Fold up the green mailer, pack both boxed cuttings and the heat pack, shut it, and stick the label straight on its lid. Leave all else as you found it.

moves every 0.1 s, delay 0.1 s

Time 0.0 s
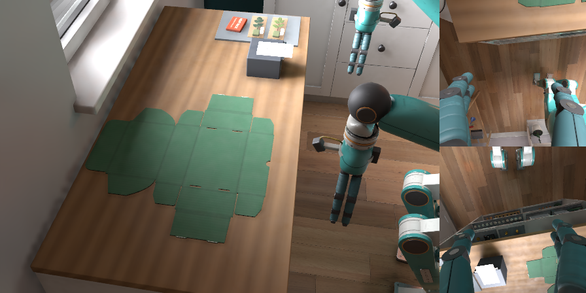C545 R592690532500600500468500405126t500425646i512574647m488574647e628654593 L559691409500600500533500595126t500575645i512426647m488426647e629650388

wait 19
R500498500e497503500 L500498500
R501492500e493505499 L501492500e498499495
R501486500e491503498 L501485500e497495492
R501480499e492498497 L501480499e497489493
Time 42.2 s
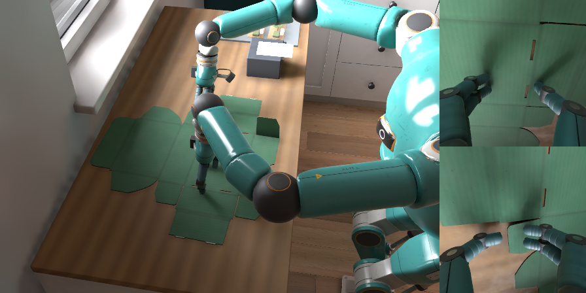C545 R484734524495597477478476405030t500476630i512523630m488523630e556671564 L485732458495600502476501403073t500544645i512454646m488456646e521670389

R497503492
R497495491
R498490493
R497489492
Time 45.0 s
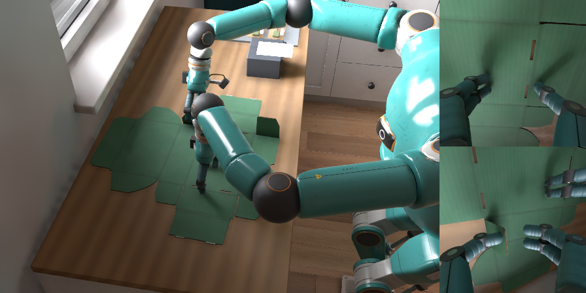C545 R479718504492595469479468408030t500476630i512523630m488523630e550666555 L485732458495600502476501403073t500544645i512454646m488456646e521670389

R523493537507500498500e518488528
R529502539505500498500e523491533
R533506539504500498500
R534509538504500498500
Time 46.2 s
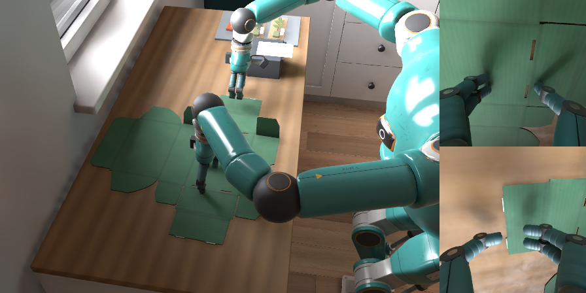C545 R509734541496599484477484404030t500476630i512523630m488523630e577665584 L485732458495600503476501403073t500544645i512454646m488456646e521670389

R499512500
R499507500
hold
hold
R500503497 L501510500
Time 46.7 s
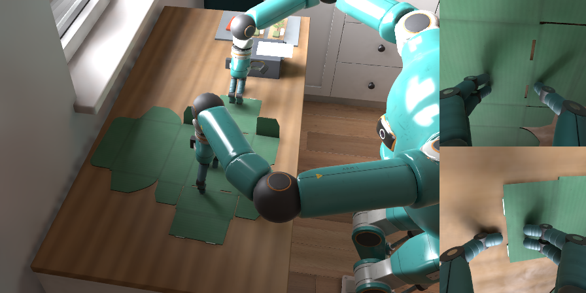C545 R509736541496599485477484404029t500477629i512523630m488523630e576666584 L485732458495600503476501403073t500544645i512454646m488456646e521670389

R500503494 L501510501
R499503491 L501510501
R498503490t500499502
R498503492
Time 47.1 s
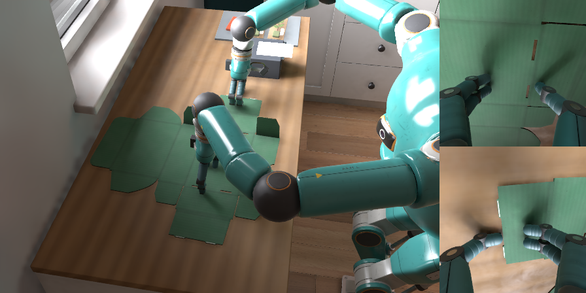C545 R509736538496599485477484404030t500476629i512523630m488523630e576666583 L485732459495600502476501403074t500547645i512456645m488456646e521670390

Rt500499502
hold
R499504497t500501501
Rt500502501
hold
Rt500501501i500496500m500496500
R499501497t500501500i500495500m500495500
R499497497
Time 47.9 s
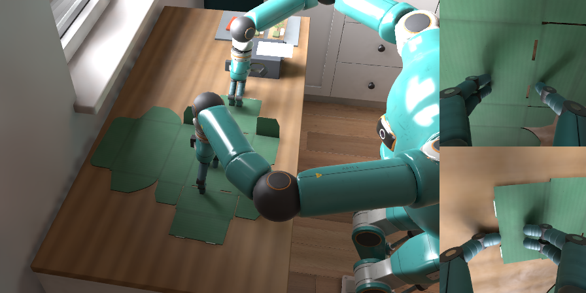C545 R509736538496599485477485404032t500474629i512523630m488523630e575666583 L485732459495600503476501403074t500547645i512456645m488456646e521670390

R499495497i500501500m500501500
R499493497t500507497i500498498m500498498
R499491497t500515493i500492496m500492496
R499488496498499500500t500522488i500486493m500486493
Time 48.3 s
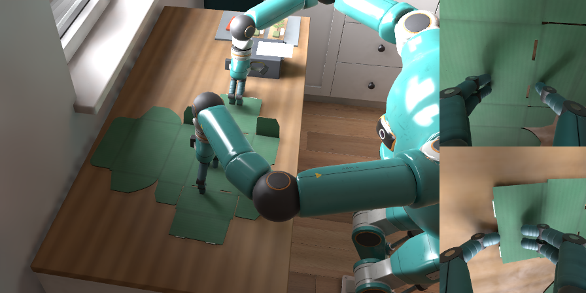C545 R509734537496599485477484404030t500473630i512519630m488519630e575666583 L485732459495600502476501403074t500547645i512456645m488456646e521670390

R498485493496499501500t500521489i500488494m500488494
R496483489495500501500t500518491i500490496m500490496
R496482486495500501500t500509499i500495500m500495500
R495482483495499501500t500492509i500512508m500512508 Lt500499500
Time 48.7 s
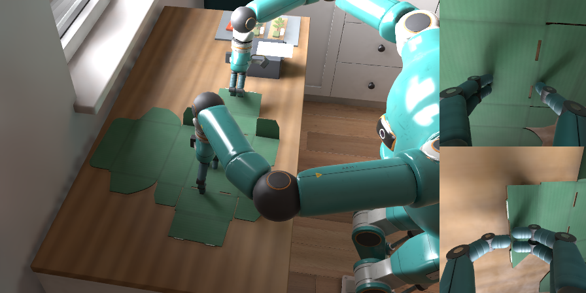C545 R509728537495598481477480405000t500490621i512506623m488506623e576664584 L485732459495600502476501403072t500547645i512460645m488456646e521670390

R495482483t500488509i500512507m500512507
R495486481t500490506
R494494480e488496491
R494502481502500499500
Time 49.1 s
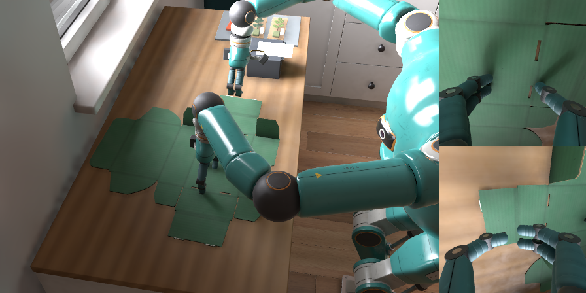C545 R507720527494597477478476405016t500483629i512516630m488516630e572662580 L485732459495600502476501403072t500547645i512459645m488456646e521670390

R496509486505500499500
R498513493507501498500
R498508498505500499500
R498503500502500500500
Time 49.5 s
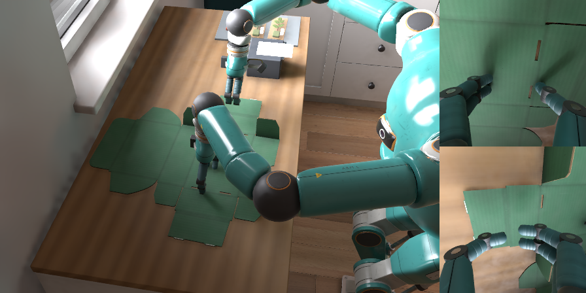C545 R506724522496599484477484404017t500482630i512516630m488516630e567663576 L485732459495600502476501403072t500547645i512459645m488456646e521670390

hold
R500501500
R500501502t500496500i500504500m500504500
R502499511t500494500i500507500m500507500
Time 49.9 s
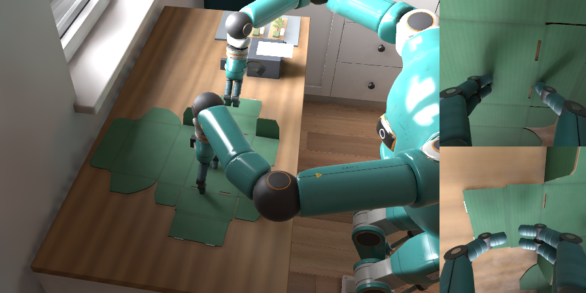C545 R506724523496599485477484404017t500482630i512516630m488516630e567663576 L485732459495600502476501403072t500547645i512459645m488456646e521670390

R505498522i500506500m500506500
R508499533
R508502538
R506515528
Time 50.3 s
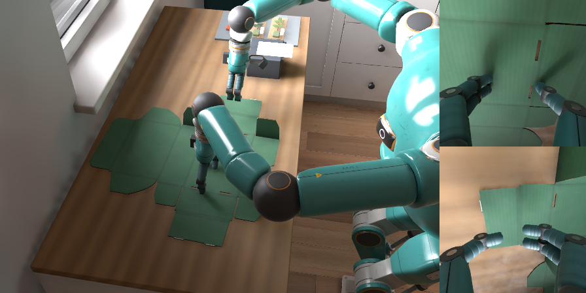C545 R508723531496599485477484404029t500477630i512523631m488523631e572662581 L485732459495600502476501403072t500547645i512459645m488456646e521670390

R502527514e505506504
R500528505
R499521501
R499515500
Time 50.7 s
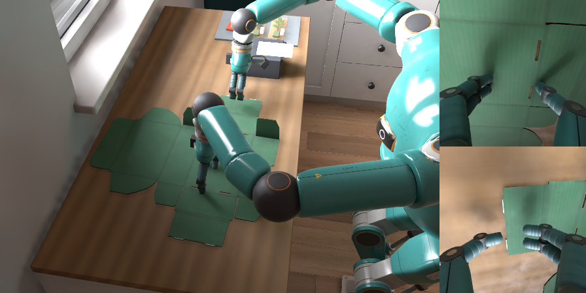C545 R510733539496599485478484404030t500476630i512523631m488523631e576665584 L485732459495600502476501403072t500547645i512460645m488456646e521670390

R499512500
R499507500
hold
Rt500499501
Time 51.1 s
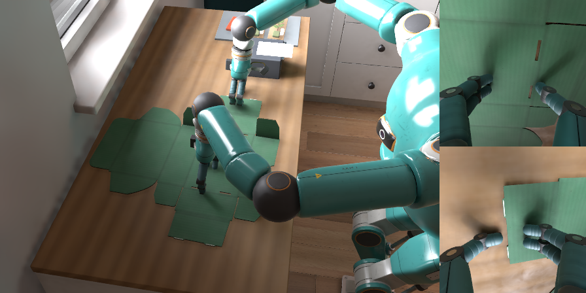C545 R509736539496599485477484404029t500477629i512523631m488523631e576666584 L485732459495600503476501403072t500547645i512460645m488456646e521670390

hold
R500503499
R499503497 L501510500
R498502494t500498502 L501510502
R497502491
R497503490
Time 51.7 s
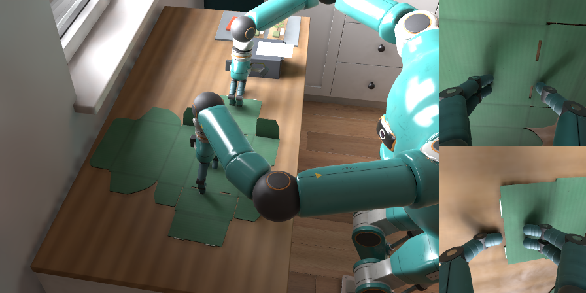C545 R509736537496599485477485404030t500476629i512523631m488523631e575666583 L485732459495600502476501403072t500548645i512461645m488457646e521670390

Rt500499502
R499503496
Rt500501502
Rt500502501
Rt500503501
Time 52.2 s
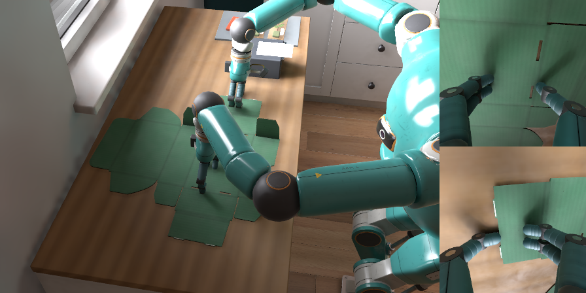C545 R509736536496599486477485404032t500474630i512523631m488523631e574666582 L486732460495600502476501403072t500548645i512461645m488457646e521670390

hold
Rt500501500i500496500m500496500
R499501497i500495500m500495500
R499498497i500495500m500495500
R499495497t500503499i500499500m500499500
R499493497t500505498i500500499m500500499
R499490497499500500500t500507498i500498499m500498499
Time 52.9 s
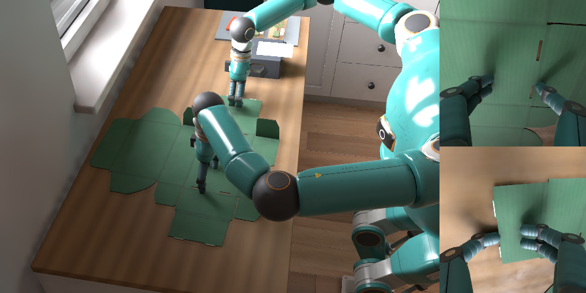C545 R509735536496599485477485404029t500473630i512518631m488518631e574666582 L486732460495600502476501403072t500548645i512461645m488457646e521670390

R499488496497500500500t500507498i500498499m500498499
R498486494496500501500
R498484492496499501500
R497481488495499501500
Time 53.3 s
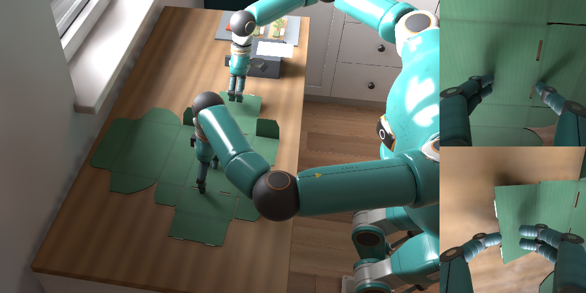C545 R509730536495598482477482404025t500475630i512517630m488517630e575664583 L486732460495600502476501403072t500548645i512461645m488457646e521670390

R496481485495500501500t500505498
R495483481t500505498i500499500m500499500
R495486477t500505498e489494492
R494495476i500498499m500498499e487496490
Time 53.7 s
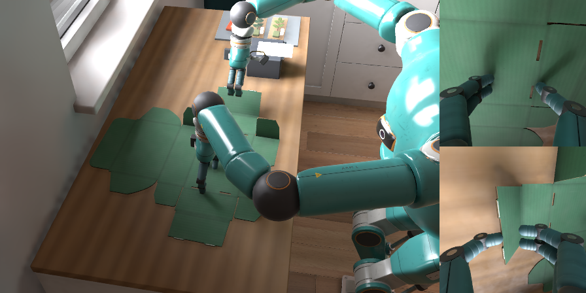C545 R507722530494597477478476405022t500477628i512517629m488517629e574662582 L486732460495600502476501403072t500548645i512461645m488457646e521670390

R495503479501500499500t500505499i500497499m500497499
R496510485505500498500t500502501i500499500m500499500
R497513492507500498500t500502501i500499501m500499501
R498508496505500499500t500502500i500498500m500498500
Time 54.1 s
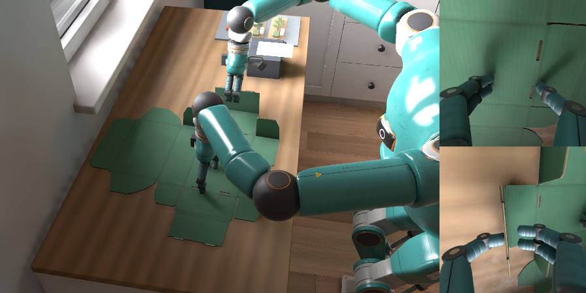C545 R506722522495598480477480405016t500482627i512514629m488514629e568662577 L486732460495600502476501403072t500548645i512461645m488457646e521670390

Rt500501502i500502501m500502501
R499501499
Rt500501502
Ri500501501m500501501
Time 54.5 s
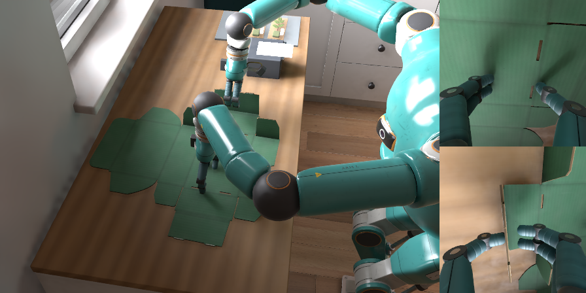C545 R505724521496599485477484404017t500481629i512515630m488515630e567662576 L486732460495600502476501403072t500548645i512461645m488457646e521670390

hold
hold
Rt500502500i500499500m500499500
R499502501t500501500i500495500m500495500
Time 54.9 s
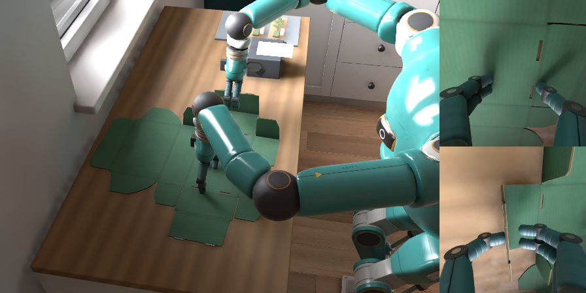C545 R505724521496599485477484404018t500482630i512516631m488516631e566662576 L486732460495600502476501403072t500548645i512461645m488457646e521670390

R500503503
R500503504501500499500i500495500m500495500
R500503504i500495500m500495500
R500503503i500495500m500495500
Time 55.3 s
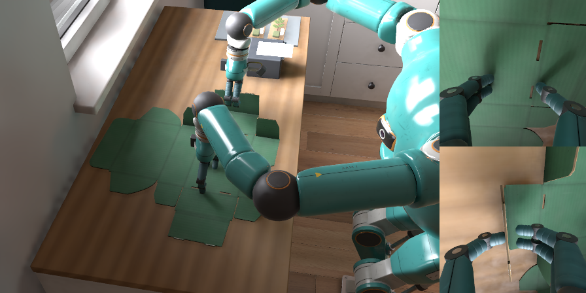C545 R506724523497599485477485404012t500482630i512511631m488511631e567662576 L486732460495600502476501403072t500548645i512461645m488457646e521670390

R500503503t500500499i500495500m500495500
R500502504501500500500t500502499i500499500m500499500
R500502504t500504499i500499499m500499499
Rt500506498i500499498m500499498
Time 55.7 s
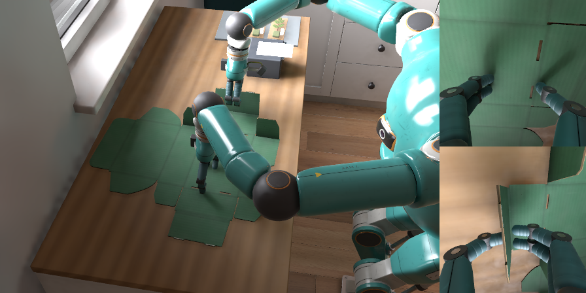C545 R506725524497599486477486404008t500482630i512507631m488507631e567662577 L486732460495600502476501403072t500548645i512461645m488457646e521670390

Rt500506497i500497498m500497498
hold
Rt500505498i500496499m500496499
hold
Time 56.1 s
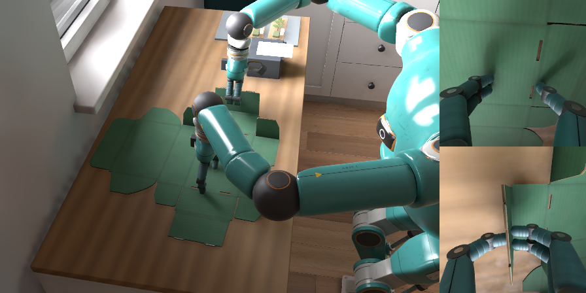C545 R506725524496599486477486404001t500487627i512505629m488505629e568662577 L486732460495600502476501403072t500548645i512461645m488457646e521670390

Rt500504499
Rt500505499i500497499m500497499
hold
hold
Ri500496498m500496498
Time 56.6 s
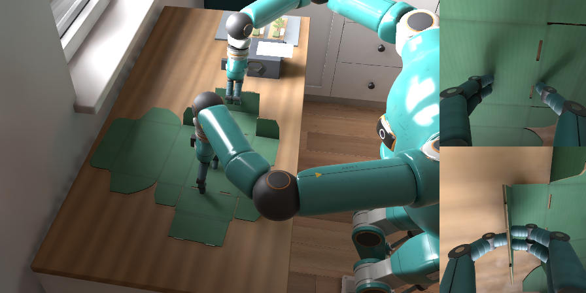C545 R506725524496599486477486404000t500488628i512504630m488504630e568662577 L486732460495600502476501403072t500548645i512461645m488457646e521670390

hold
hold
R497500492506500498500
R495498484513500497500
R495496483515500497500
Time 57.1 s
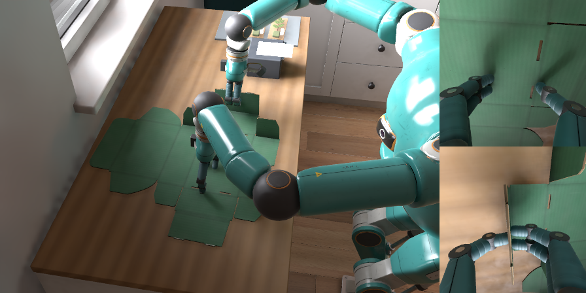C545 R506725523498600492477492403000t500488628i512504630m488504630e566662575 L486732460495600502476501403071t500547645i512462645m488457646e521670390

R496493487512500499500
R497484490506500502500
R497475489503500504500
R495472481505500504500
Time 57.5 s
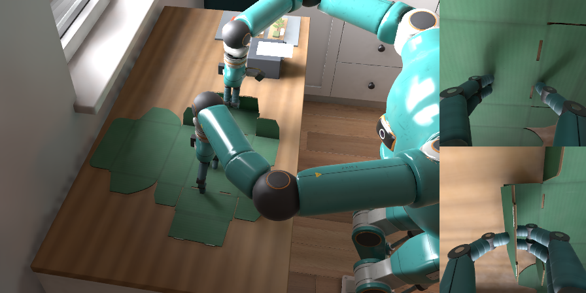C545 R505719518498600507477506403000t500487629i512505630m488505631e558659567 L486732460495600502476501403071t500547645i512462645m488457646e521670390

R492476471509500502500e480482469
R491485464513501501500
R490494461514502501500
R491502464512501501500
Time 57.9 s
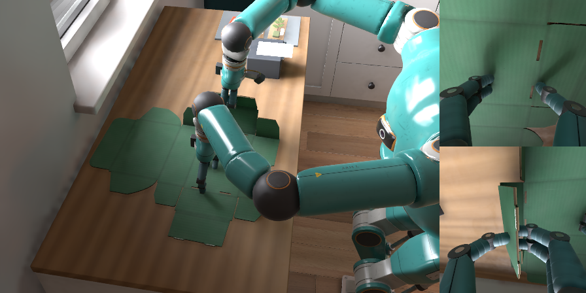C545 R501711506495598521476520405001t500487629i512505631m488506632e551653555 L486732460495600502476501403071t500547645i512462645m488457646e521670390

R492506470510501501500
R496506483506501501500m500492494
R498504494
hold
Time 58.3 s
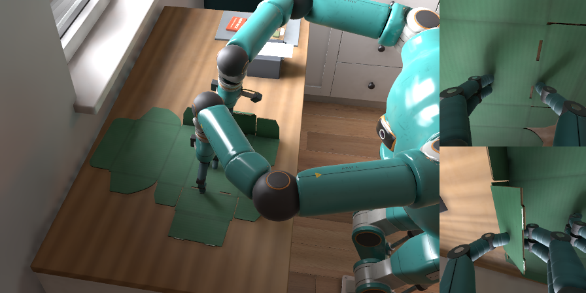C545 R499711496494594534474531409003t500487628i512506631m488508633e544652538 L486732460495600502476501403071t500547645i512461645m488457646e521670390

R500503500
R500503500499500500500t500504499i500495497m500492494
R501501504497500501500t500501500i500498499m500497498
R502499511493499502500t500499500i500501500m500501500
R505497521488498503500t500498500i500502500m500503500
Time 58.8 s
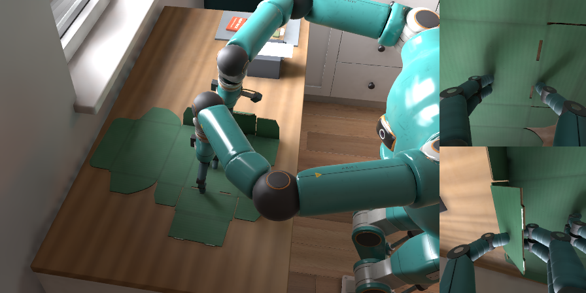C545 R499711497493595531474528408004t500487628i512506631m488508633e546652542 L486732460495600502476501403071t500547645i512461645m488457646e521670390

R507496530484498504500t500497500i500504500m500504500
R508498536481498504500t500495501i500505500m500505500e533504559
R507498536479497503500t500488501i500515500m500514499e539504557
R505487528480497503500t500485502i500517499m500516498
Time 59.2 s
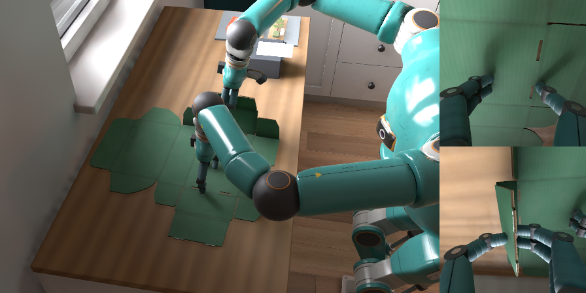C545 R502710508488599510476507403011t500483628i512510631m488512633e554653560 L486732460495600502476501403071t500547645i512461645m488457646e521670390

R503476519481498503500
R502474513483498502500t500495501
R502480510487498501500t500501500m500502499
R500489506493499501500
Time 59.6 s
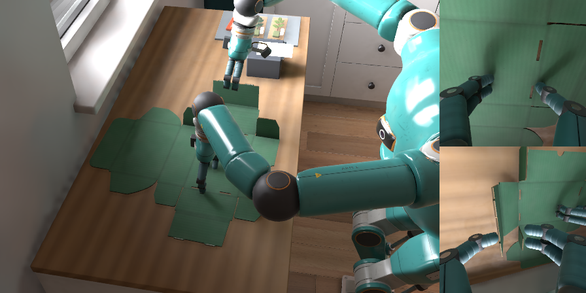C545 R504700517484596479481476405040t500469630i512526631m488527631e570654578 L486732460495600502476501403071t500547645i512461645m488457646e521670390

hold
hold
hold
hold
hold
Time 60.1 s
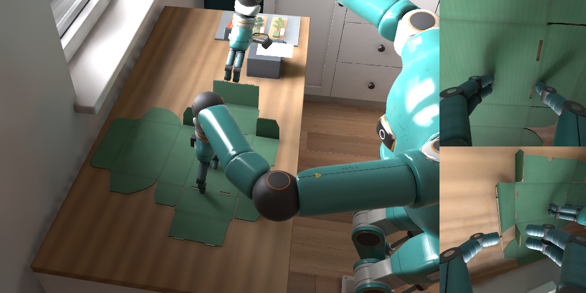C545 R504698517483596475481473406038t500471630i512527630m488527630e571654579 L486732460495600502476501403071t500547645i512461645m488457646e521670390

R498502500
hold
R498502500
hold
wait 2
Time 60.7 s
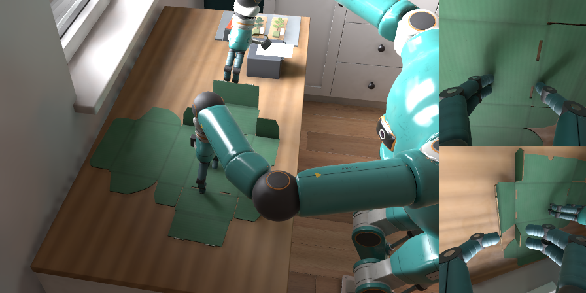C545 R504699517483596476481473406038t500471630i512527630m488527630e571654578 L486732460495600502476501403071t500547645i512461645m488457646e521670390

Rt500494501i500507503m500507503 L500499498t500493499i500496501m500504497
R499501498t500491508i500516514m500516514 L500487496t500482498i500505501m500512497
R498498489502500499500t500481515i500518514m500518514 L498472495t500471493i500517498m500521494e500482496
R496495477505501498500t500476513i500525511m500525511 L494463492500500500500t500467489i500525496m500524493
R493494464508501496500t500473507i500522504m500522504 L485473485502500499500t500511498i500494496m500493496
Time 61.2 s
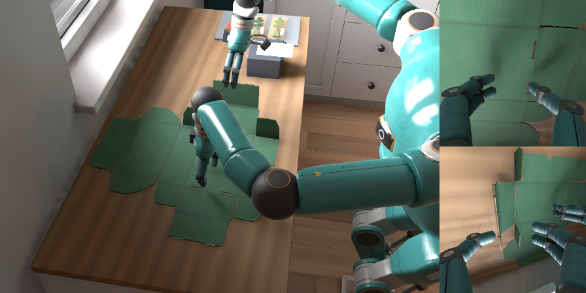C545 R503698514484596477481475405071t500457642i512544644m488544644e566653574 L485724458495600501476500403036t500524641i512470645m488473642e521664389

R490493455510501495500t500476502i500524501m500524501e463486456 L475487479505500497500t500518497i500494486m500494490
R490492451511501495500t500482500i500517500m500516500 L467499475506501496500t500513492i500494488m500495492
R490492451512501496500t500491499 L462504472507501496500i500503490m500504493
R492501457511501496500m500503500 L464511473507500496500t500496494i500507497m500506498
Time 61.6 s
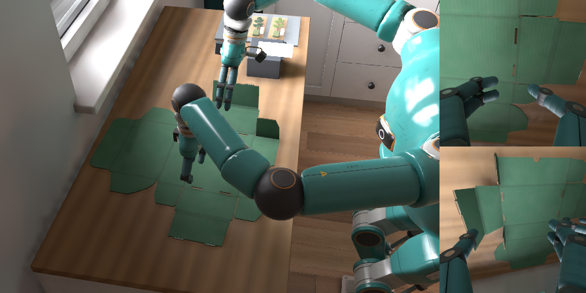C545 R500695498490599490478488403124t500429646i512570647m488570646e554649559 L475719450499600507475506403046t500533636i512470634m488472633e522664385

R494508466508500496500 L469513479506500497500m500504499
R497507483504500498500 L483509489t500497499
R499502496 Lt500498501i500501500
Lt500495500i500501500
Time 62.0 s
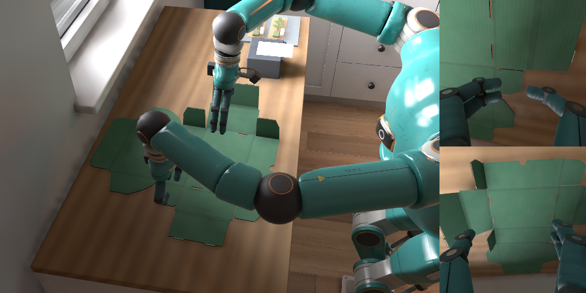C545 R497697484495600503477502403126t500426645i512574647m488573646e546647540 L463724441504599515476516404036t500529629i512476631m488476631e522668387

R500500501500500500500
hold
hold
R499517495 L497516498
